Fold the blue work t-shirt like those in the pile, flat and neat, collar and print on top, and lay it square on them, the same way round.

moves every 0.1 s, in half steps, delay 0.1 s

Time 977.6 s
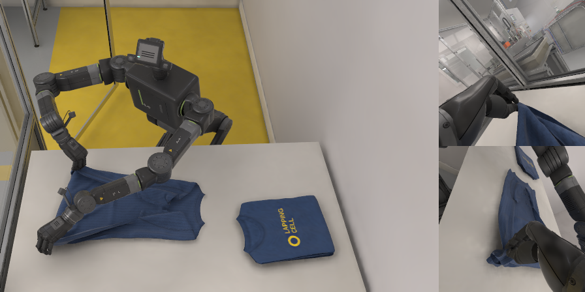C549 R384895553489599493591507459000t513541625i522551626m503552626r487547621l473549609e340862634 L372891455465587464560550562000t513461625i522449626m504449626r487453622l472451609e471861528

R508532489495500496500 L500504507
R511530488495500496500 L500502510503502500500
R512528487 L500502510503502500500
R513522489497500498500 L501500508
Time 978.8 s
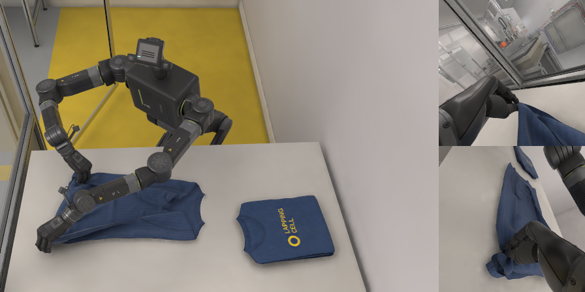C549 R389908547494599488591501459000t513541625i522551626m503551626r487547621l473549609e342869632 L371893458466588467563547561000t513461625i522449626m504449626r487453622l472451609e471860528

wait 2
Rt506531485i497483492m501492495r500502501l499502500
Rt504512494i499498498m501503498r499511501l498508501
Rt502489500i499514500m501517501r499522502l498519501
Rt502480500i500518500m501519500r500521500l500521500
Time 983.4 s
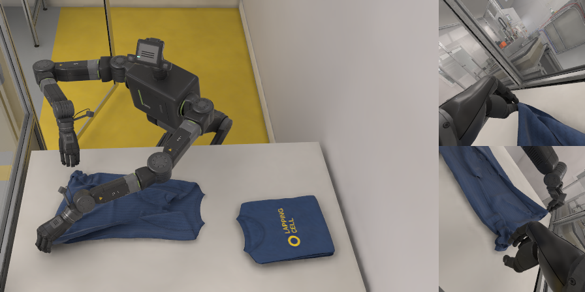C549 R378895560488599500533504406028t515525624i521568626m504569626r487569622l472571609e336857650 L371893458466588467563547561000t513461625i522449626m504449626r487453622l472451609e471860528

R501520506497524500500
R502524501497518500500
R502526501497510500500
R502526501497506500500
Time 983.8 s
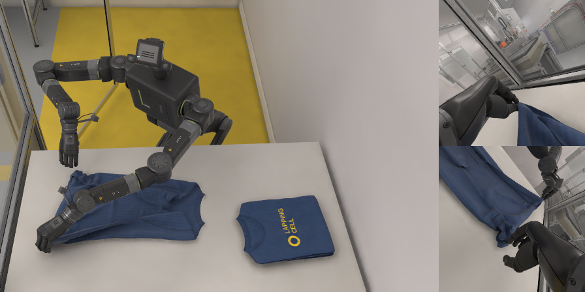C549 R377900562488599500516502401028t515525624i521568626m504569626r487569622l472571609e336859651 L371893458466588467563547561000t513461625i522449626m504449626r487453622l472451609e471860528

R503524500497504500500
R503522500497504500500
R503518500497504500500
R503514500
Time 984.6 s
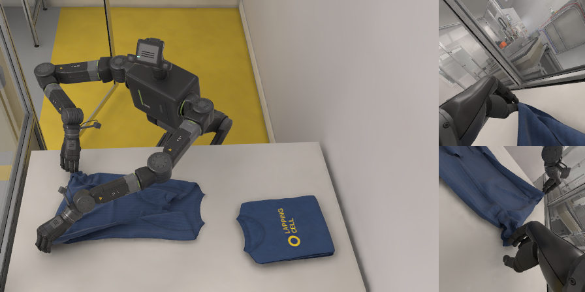C549 R377908561488599499511500401028t515525624i521568626m504569626r487569622l472571609e336863651 L371893458466588467563547561000t513461625i522449626m504449626r487453622l472451609e471860528

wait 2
R502500501
R502502501
R502504501
R500504500
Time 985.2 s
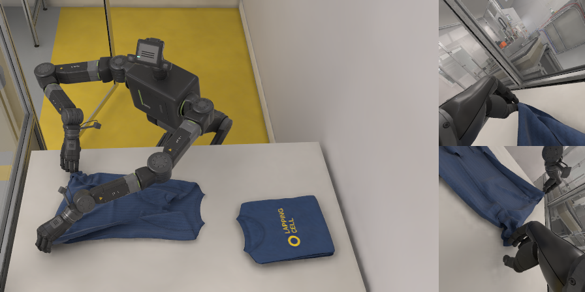C549 R377909561488599499511500401028t515525624i521568626m504569626r487569622l472571609e336864652 L371893458466588467563547561000t513461625i522449626m504449626r487453622l472451609e471860528

R500504500
R502504501
R503506500
R503506500
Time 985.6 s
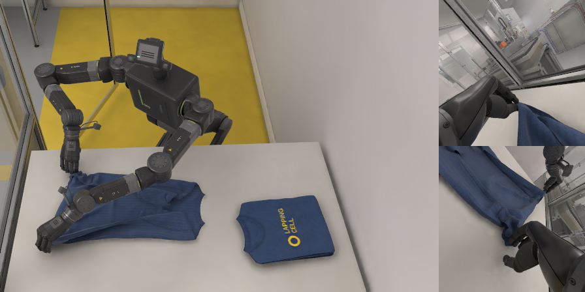C549 R377910561488599499511500401028t515525624i521568626m504569626r487569622l472571609e336864652 L371893458466588467563547561000t513461625i522449626m504449626r487453622l472451609e471860528

R502504501
R502504501
R502504501
R502506501
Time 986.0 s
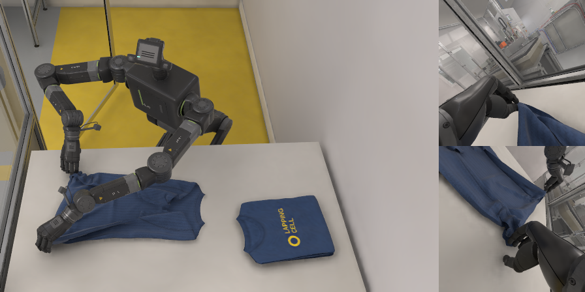C549 R377911561488599498511500401028t515525624i521568626m504569626r487569622l472571609e336865652 L371893458466588467563547561000t513461625i522449626m504449626r487453622l472451609e471860528

Ri501501500
hold
R500504503i501502500
hold
Ri500502500m500500499
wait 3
R503504500t500505500i500498501m500496501r500494500l500495500
Ri500497501
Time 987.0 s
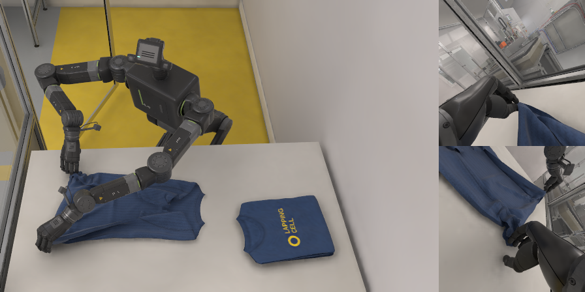C549 R377911561488599498511499401028t515525624i521568625m504568625r487568622l472571609e336865652 L371893458466588467563547561000t513461625i522449626m504449626r487453622l472451609e471860528

R502504497t500505500i500497500m500496500r500494500l500495500
R502504497t500504500i500495500m500494500r500494500l500494500
R504504498t500504500i500495500r500494500l500494500
R504504498t500504500m500495500r500494500l500494500
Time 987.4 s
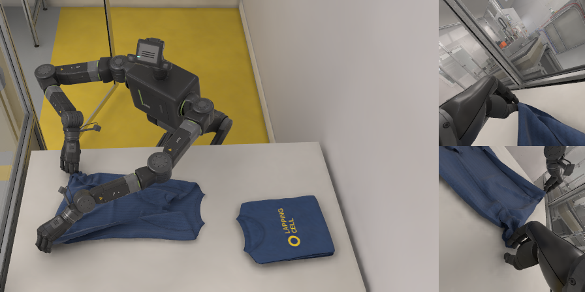C549 R377911560488599498511499401016t515532624i521563625m504562626r487560622l472563610e336865651 L371893458466588467563547561000t513461625i522449626m504449626r487453622l472451609e471860528

R504504498t500505500i500496500m500494500r500494499l501494500
R504504498t500505500i500496500m500495500r500494499l501494500
R504504498t499505500i500496501m500494500r500494500l500494500
R504504495t499505500i500496501m500494500r500495500l500494500
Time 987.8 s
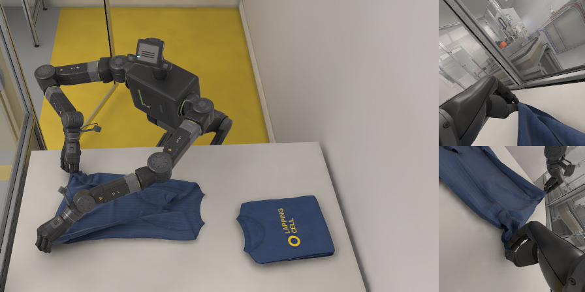C549 R377911559488599498511499401004t516537625i521557625m504555626r487552621l473556610e336865650 L371893458466588467563547561000t513461625i522449626m504449626r487453622l472451609e471860528

Rt500505500i500495500m500494500r500495500l500494500
Rt500506500i500494500m500494500
Rt500506499i501495499m500496499
Rt500506499i500495499
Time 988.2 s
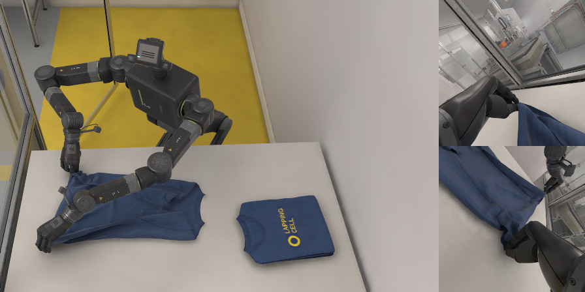C549 R378911558488599498511499401000t515542625i521551626m504549626r487547622l472549610e337865649 L371893458466588467563547561000t513461625i522449626m504449626r487453622l472451609e471860528

Rt502514495i499494498m500495498
Rt503526488i498487494m501492496
Rt505536481i498482491m501489494
Rt506533482
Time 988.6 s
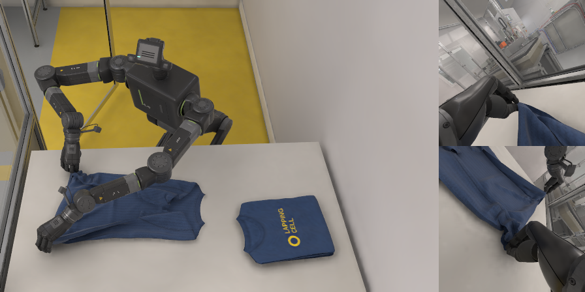C549 R378911558488599498511499401000t514545624i520551626m504548626r487546622l472549610e337865649 L371893458466588467563547561000t513461625i522449626m504449626r487453622l472451609e471860528

R502506501
hold
Rt504532483
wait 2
R503502502
R502498504500498500500
R500490503501494498500
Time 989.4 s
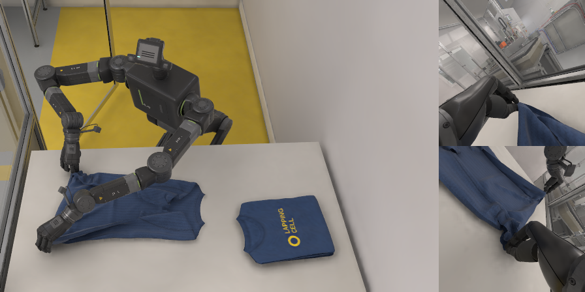C549 R377911558488599498511500401000t515546624i522551626m507548626r487546622l472549610e337865649 L371893458466588467563547561000t513461625i522449626m504449626r487453622l472451609e471860528

R502480501501492498500
R500472500501492498500
R498468499501492498500
R497468500501490498500
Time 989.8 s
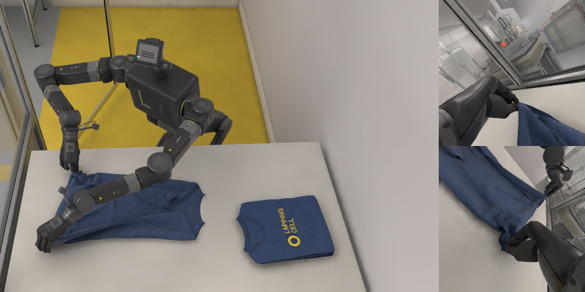C549 R377907558489599498516500401000t516546624i522551626m507548626r487546622l472549610e336864650 L371893458466588467563547561000t513461625i522449626m504449626r487453622l472451609e471860528

R497466500500490497500
R498468499500492497500t500502499i498496499m497501499r500504500l500502500
R498474499501492498500l500504500
R500480500t500501500i499496499m498501499
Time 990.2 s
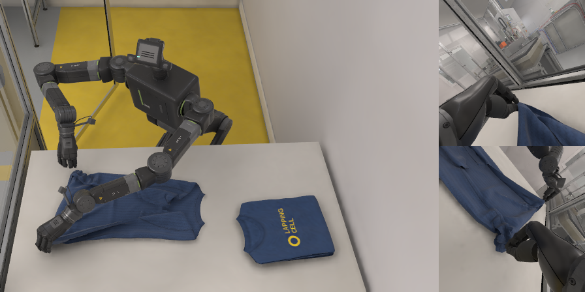C549 R376901558491600498522500402000t515545624i522553626m505549626r487548621l472550610e336861651 L371893458466588467563547561000t513461625i522449626m504449626r487453622l472451609e471860528

R500486500500496500500t501502499
R502492501t501502499r500501500
Rt500500499i499498499m500501500
hold
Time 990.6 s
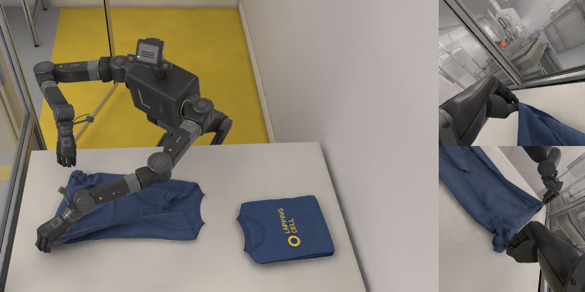C549 R376899558492600498525500403000t514544624i522552626m504549625r487551621l472553610e336860651 L371893458466588467563547561000t513461625i522449626m504449626r487453622l472451609e471860528

Ri500499499
Rt501504499m500499500
hold
Rt501503499
Rt501502499i500502500m500500499
hold
Rt501503499
Rt501505499i500501500m500499500
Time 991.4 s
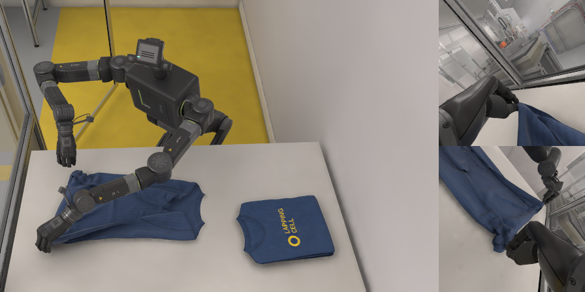C549 R376899558492600498525500403000t513541624i521549625m504550625r487551621l472553610e336860651 L371893458466588467563547561000t513461625i522449626m504449626r487453622l472451609e471860528

hold
Rt502504499
Rt501503499i501502501
Rt501502499
Rt501503499
Rt501503499
Rt501504499i499499499
hold
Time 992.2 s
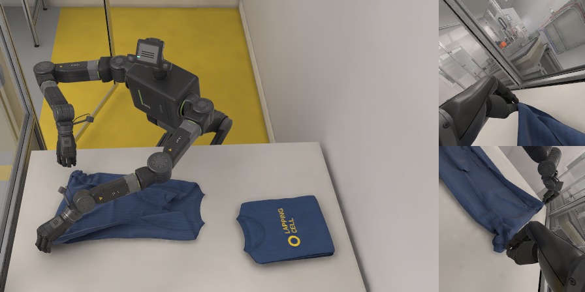C549 R376899558492600498525500403000t513542624i522551626m504550625r487551621l472553610e336860651 L371893458466588467563547561000t513461625i522449626m504449626r487453622l472451609e471860528

Rt501503499
Rt501503499i500501500
hold
hold
hold
hold
hold
hold
Ri501502500
hold
Rt501503499
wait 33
R503496500500496500500i501505501
R504496501500492500500t500495500i502512503m500507501r500507501l499507501
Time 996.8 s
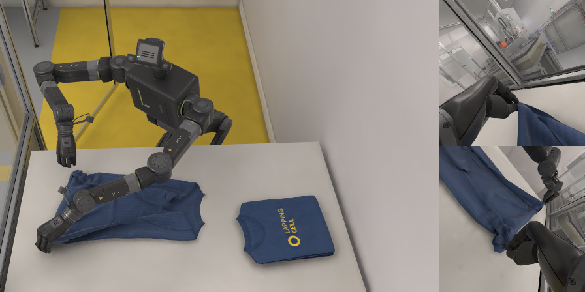C549 R376899558492600498525500403000t513541624i522549625m504550625r487551621l472553610e336860651 L371893458466588467563547561000t513461625i522449626m504449626r487453622l472451609e471860528

R504496501500488500500t500481501i502521502m499518501r500518501l498517501
R503496502499484502500t500473500i501526501m500527500r500521500l500522500
R503494502499480502500t501478499i500521498r500521499l501517499
R504494501499476502500t501488499i498513498m501512499l501510499
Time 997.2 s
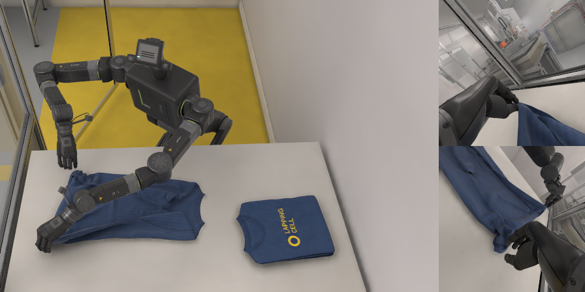C549 R376899558492600497532500405028t513525625i524568628m503567626r487567622l471569611e336860651 L371893458466588467563547561000t513461625i522449626m504449626r487453622l472451609e471860528

R506494502499470502500t501496500l501507499e500496500
R506494502497466500500
R506494502497464500500i499500500
R506496502499462502500
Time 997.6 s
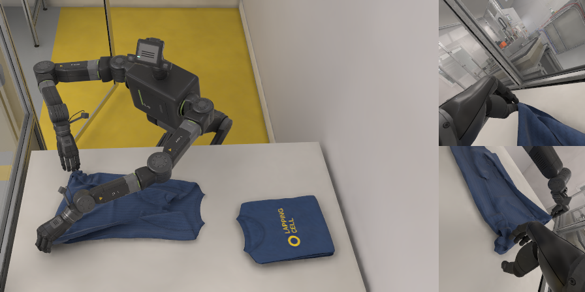C549 R377898558491599494550499413052t514513624i522581626m504579625r487580621l472581609e336860651 L371893458466588467563547561000t513461625i522449626m504449626r487453622l472451609e471860528

R506494502499460502500t501501500i500499500
R506494502499460502500
R505496504499460502500
R503496502499460502500
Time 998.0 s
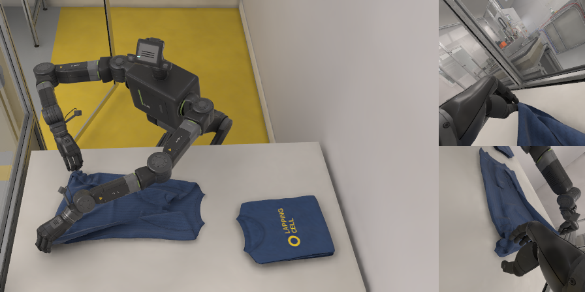C549 R378898558493599491571499430051t515514624i521580626m504579625r487580621l473581609e336861649 L371893458466588467563547561000t513461625i522449626m504449626r487453622l472451609e471860528

R503498502497460500500
R504498501497460500500
R503498502499460502500e505500476
R505498504499460502500
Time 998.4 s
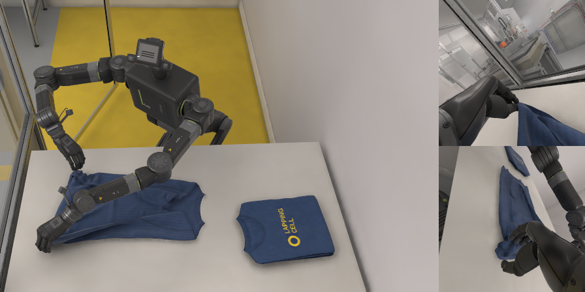C549 R378898559495599488588499452051t515514624i521580626m504579625r487580621l473581609e337863646 L371893458466588467563547561000t513461625i522449626m504449626r487453622l472451609e471860528

R503496502498462503500
R503496502498462503500
R502498501499462502500
R502500501499464502500
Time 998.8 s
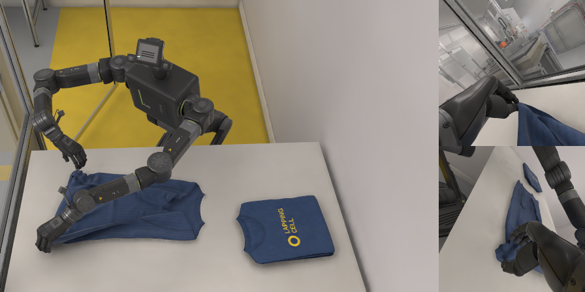C549 R378897559497599485597500477051t515514624i521580626m504579625r487580621l473581609e338863641 L371893458466588467563547561000t513461625i522449626m504449626r487453622l472451609e471860528

R502506501499472502500
R503514502499482502500
R502522504500488500500
R500526503498490499500
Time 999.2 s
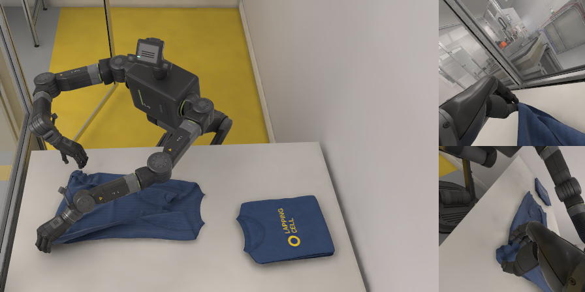C549 R378899559499599484600500497051t515514624i521580626m504579625r487580621l473581609e339865637 L371893458466588467563547561000t513461625i522449626m504449626r487453622l472451609e471860528

R502528501498492499500
R502526501499492502500
R502522501499494502500
R502518501499494502500
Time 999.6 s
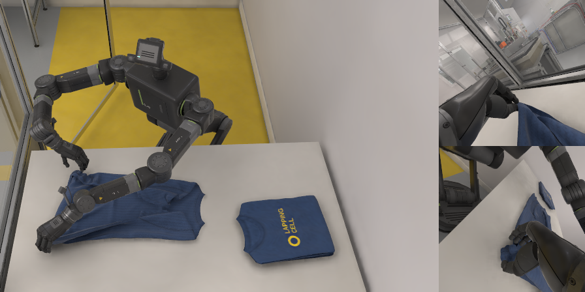C549 R378905559501599483600500504051t515514624i521580626m504579625r487580621l473581609e340868637 L371893458466588467563547561000t513461625i522449626m504449626r487453622l472451609e471860528

R502514501500496500500e501502496
R502510501500496500500
R502504501
hold
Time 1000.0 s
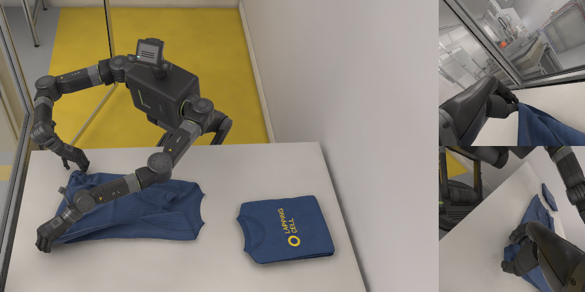C549 R378908559501599483600500507051t515514624i521580626m504579625r487580621l473581609e340869637 L371893458466588467563547561000t513461625i522449626m504449626r487453622l472451609e472860528

hold
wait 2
R503500500
R503504500
R503504500
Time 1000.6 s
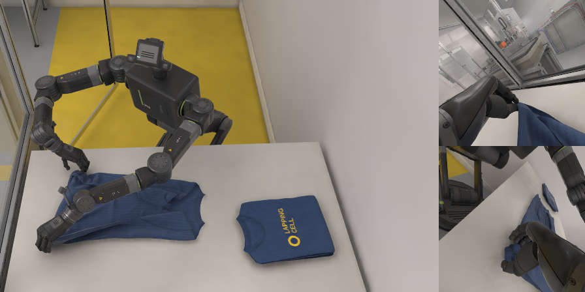C549 R378909559501599483600500508051t515514624i521580626m504579625r487580621l473581609e340869637 L371893458466588467563547561000t513461625i522449626m504449626r487453622l472451609e472860528

R503504500
R503504500
R502504501
R502504501
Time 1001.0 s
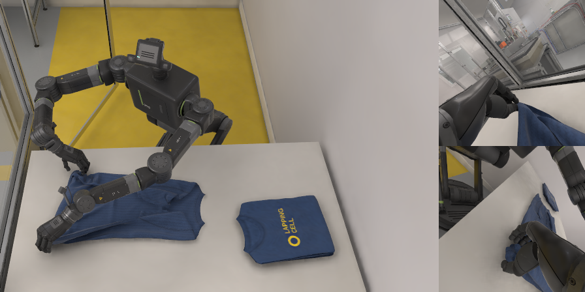C549 R378910559501599483600500508051t515514624i521580626m504579625r487580621l473581609e340869636 L371893458466588467563547561000t513461625i522449626m504449626r487453622l472451609e472860528

R502504501
R503504500
R501502498
R501504498
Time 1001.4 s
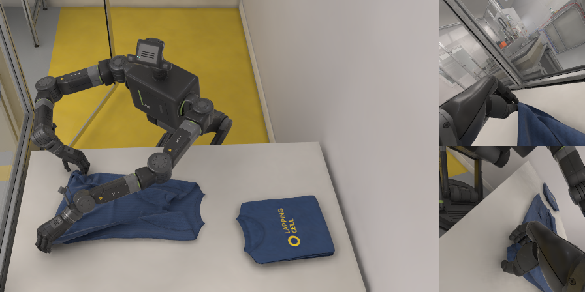C549 R379911559501599483600500508050t515514624i522579626m504579625r487580621l473581609e340870636 L371893458466588467563547561000t513461625i522449626m504449626r487453622l472451609e472860528

Ri499500500
hold
R500502500
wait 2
Rt500505500i500495500m500495500r500495500l500495500
hold
Rt500505500i500495500m500495500r500495500l500495500
